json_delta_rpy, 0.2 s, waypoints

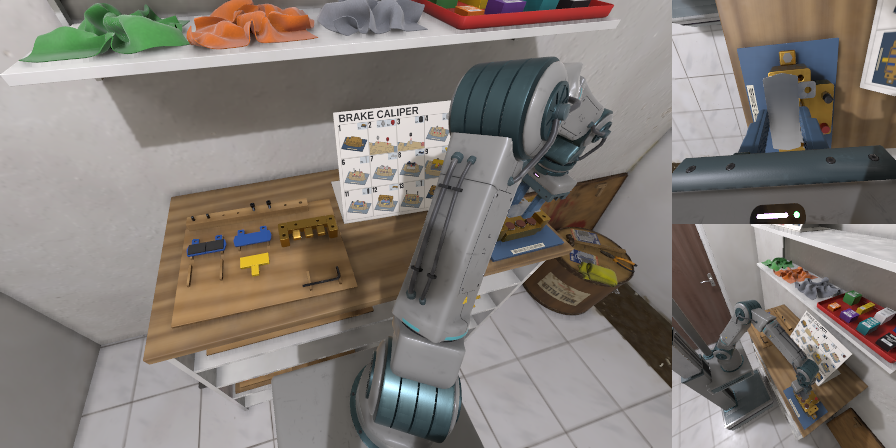R 351 -445 118, 0 0 -100, 100 -1 0, 35. Base. Head -15 49. Camera -1 129 611, 64 -17 -75, -26 -96 0

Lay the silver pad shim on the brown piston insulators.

{"arm": {"position": {"x": -2.8, "y": -29.4, "z": -6.6}, "rotation": {"roll": -0.3, "pitch": -0.1, "yaw": 0.0}, "grip": 0.00}, "base": {"forward": 0.1, "left": 0.1, "turn_left": 0.0}, "head": {"pan": 0.1, "tilt": 0.0}}
